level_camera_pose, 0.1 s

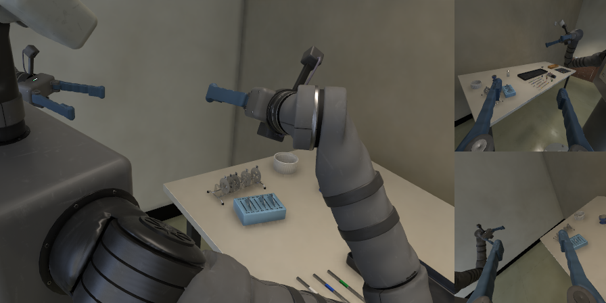R 53 268 708, -31 29 90, 92 34 21, 124. L -327 380 954, 96 10 -25, -26 5 -97, 124. Camera 732, 3 46 89, 100 -7 0
R513567427469529590592534521124 L418595488596510475474505403124

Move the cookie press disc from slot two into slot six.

L418595488596510475474505403113
